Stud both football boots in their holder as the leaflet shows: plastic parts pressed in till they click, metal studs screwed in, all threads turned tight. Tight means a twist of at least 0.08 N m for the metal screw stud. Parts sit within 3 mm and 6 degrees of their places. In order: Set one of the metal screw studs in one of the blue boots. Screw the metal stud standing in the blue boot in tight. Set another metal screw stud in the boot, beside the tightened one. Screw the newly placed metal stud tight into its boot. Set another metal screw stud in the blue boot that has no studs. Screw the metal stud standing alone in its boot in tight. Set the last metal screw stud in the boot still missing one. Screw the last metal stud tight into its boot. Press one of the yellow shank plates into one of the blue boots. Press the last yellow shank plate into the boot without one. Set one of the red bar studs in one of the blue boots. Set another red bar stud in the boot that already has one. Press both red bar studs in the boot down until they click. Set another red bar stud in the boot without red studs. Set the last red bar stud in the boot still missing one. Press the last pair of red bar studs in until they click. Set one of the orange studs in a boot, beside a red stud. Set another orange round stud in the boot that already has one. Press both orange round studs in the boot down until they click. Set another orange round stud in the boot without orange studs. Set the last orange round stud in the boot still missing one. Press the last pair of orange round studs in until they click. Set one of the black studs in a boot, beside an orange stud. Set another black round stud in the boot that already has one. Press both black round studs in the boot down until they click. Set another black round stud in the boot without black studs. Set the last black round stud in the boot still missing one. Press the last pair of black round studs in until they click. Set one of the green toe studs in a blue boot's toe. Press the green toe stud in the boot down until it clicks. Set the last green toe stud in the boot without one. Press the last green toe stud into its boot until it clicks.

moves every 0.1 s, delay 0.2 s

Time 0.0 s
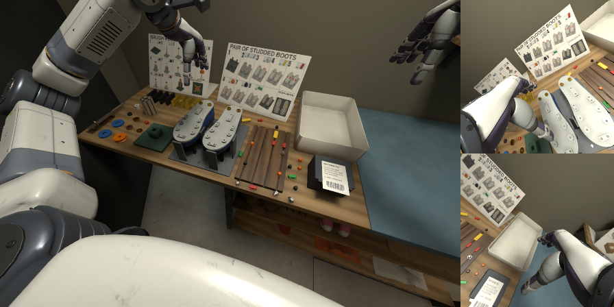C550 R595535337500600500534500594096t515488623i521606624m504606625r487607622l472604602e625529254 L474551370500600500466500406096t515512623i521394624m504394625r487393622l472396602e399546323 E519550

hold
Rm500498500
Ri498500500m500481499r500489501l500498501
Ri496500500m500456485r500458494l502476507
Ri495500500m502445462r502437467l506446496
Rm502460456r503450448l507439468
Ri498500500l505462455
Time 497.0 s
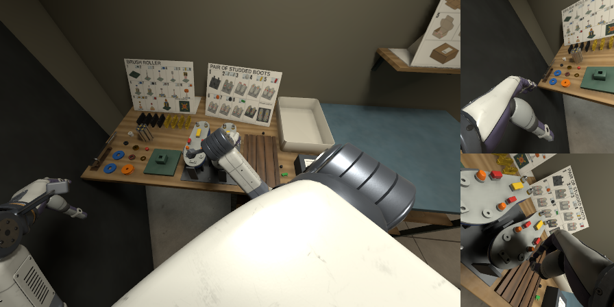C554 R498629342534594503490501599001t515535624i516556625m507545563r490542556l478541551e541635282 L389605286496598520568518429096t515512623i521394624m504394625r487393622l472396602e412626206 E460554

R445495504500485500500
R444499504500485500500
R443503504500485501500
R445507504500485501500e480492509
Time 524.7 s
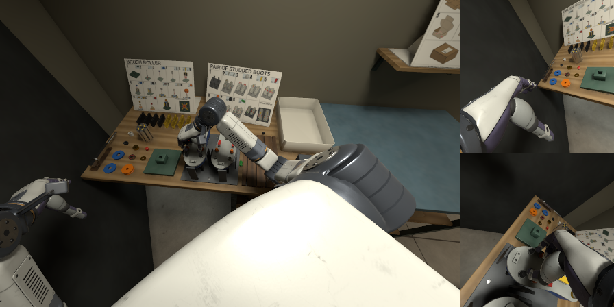C554 R459629346500600500401500513025t515519624i515575625m506544574r490541566l478539560e545623314 L389605286496598520568518429096t515512623i521394624m504394625r487393622l472396602e412626207 E460554

R547492504506522498500i500496500e533506481
R560497505507528497500t500503500i500496500e542505474
R567502506508530496500t500503500i500496500e548504469
R568504506507530496500t500503500i500496500e546502465
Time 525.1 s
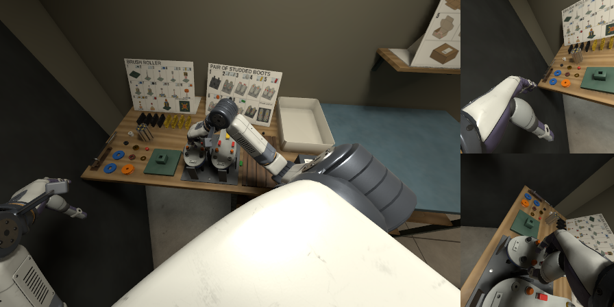C554 R472626347502600505406500534020t515523624i515571625m507544574r490541566l478539560e552624310 L389605286496598520568518429096t515512623i521394624m504394625r487393622l472396602e412626207 E460554

R568507507507529495500t500500501i500499500e542500463
R567510508506529494500t500507499i501492499m500500499l501500499e538498462
R567512508505528493500t500502500i500499500m499500500l501500500e532496461
R567514508505528493500t501510498i501490498m500500499r500500499l500501499e527496460
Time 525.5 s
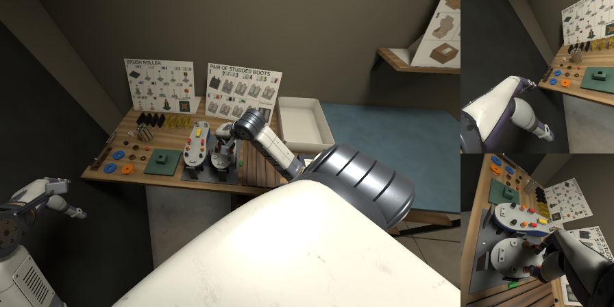C554 R498628350510599512427499568016t515525624i515568625m507544574r490541566l478539560e569625297 L389605286496598520568518429096t515512623i521394624m504394625r487393622l472396602e412626207 E460554

R567517508504529492500t500498501i500503501m500500501r500499500l500501500e522496461
R565520508504529492500i499503501e516497464
R564524508503529492500r500500501l500500501
R563529508502529491500
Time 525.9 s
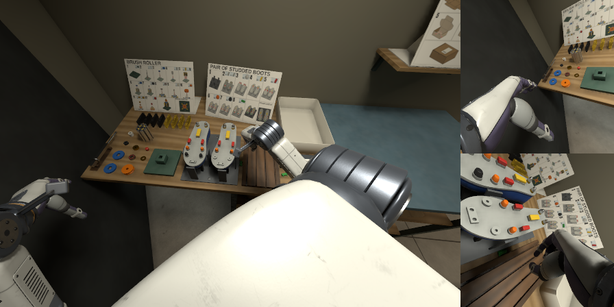C554 R525633353524596511457500590008t515530624i516563625m506543574r490540565l479540559e580624281 L389605286496598520568518429096t515512623i521394624m504394625r487393622l472396602e412626207 E460554

R558536508501528491500
R550542507500527492500
R535542505500521494500
R519536503500513496500
